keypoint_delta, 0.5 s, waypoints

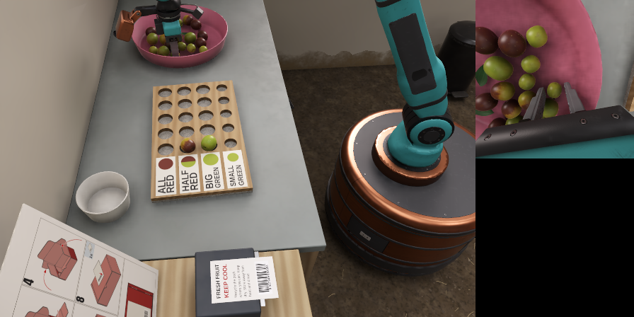R -196 693 1013, 0 100 0, 25 0 -97, 37. Camera 721, 0 77 64, 100 0 0

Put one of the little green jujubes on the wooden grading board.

R500501500501500495499500504
